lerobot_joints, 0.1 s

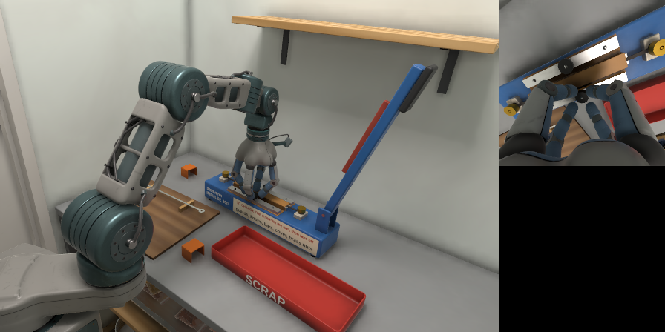R joints 41 -42 30 81 0 69 163, 627 -105 99, 0 0 -100, -96 -30 0, 28, tips 0 -23 157, 23 0 157, 0 23 157, -23 0 158. Torso joints 587. Base. Camera -69 -572 587, 74 51 -44, 60 -80 6
{"j1.pos": 41.4, "j2.pos": -42.1, "j3.pos": 29.8, "j4.pos": 80.8, "j5.pos": 0.2, "j6.pos": 69.4, "j7.pos": 163.3, "grip.pos": 17, "thumb_x.pos": 0.0, "thumb_y.pos": -23.5, "thumb_z.pos": 157.3, "index_x.pos": 23.2, "index_y.pos": 0.0, "index_z.pos": 157.2, "middle_x.pos": 0.0, "middle_y.pos": 23.2, "middle_z.pos": 157.1, "ring_x.pos": -23.3, "ring_y.pos": 0.0, "ring_z.pos": 157.6, "t1.pos": 586.9, "forward.pos": 0.0, "left.pos": 0.0, "turn_left.pos": 0.0}

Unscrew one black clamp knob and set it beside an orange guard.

{"j1.pos": 41.4, "j2.pos": -42.1, "j3.pos": 29.8, "j4.pos": 80.8, "j5.pos": 0.2, "j6.pos": 69.4, "j7.pos": 163.3, "grip.pos": 14, "thumb_x.pos": 0.0, "thumb_y.pos": -18.1, "thumb_z.pos": 157.4, "index_x.pos": 17.9, "index_y.pos": 0.0, "index_z.pos": 157.3, "middle_x.pos": 0.0, "middle_y.pos": 17.9, "middle_z.pos": 157.2, "ring_x.pos": -18.0, "ring_y.pos": 0.0, "ring_z.pos": 157.7, "t1.pos": 587.0, "forward.pos": 0.0, "left.pos": 0.0, "turn_left.pos": 0.0}
